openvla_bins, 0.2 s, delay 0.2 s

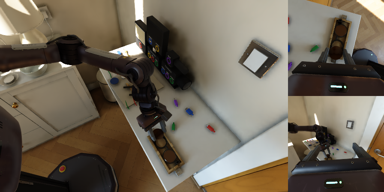R 47 214 243, 31 -72 62, 95 15 -29, 110. L 59 152 629, 28 79 54, -79 52 -34, 47. Base. Camera 662, -2 -57 -82

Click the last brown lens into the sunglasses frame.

128 128 128 128 128 128 255 129 132 130 128 128 128 102 128 128 128
